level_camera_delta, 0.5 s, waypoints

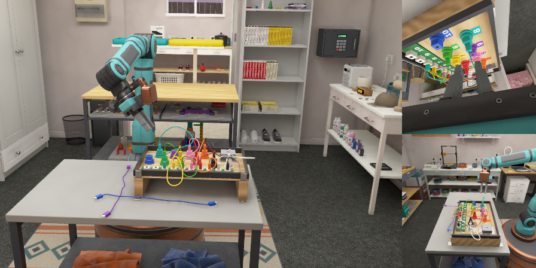R -182 384 1348, 61 79 -13, 22 -1 98, 21. Camera 568, 1 29 96, 100 -2 0

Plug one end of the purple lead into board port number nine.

R455508513525558549500
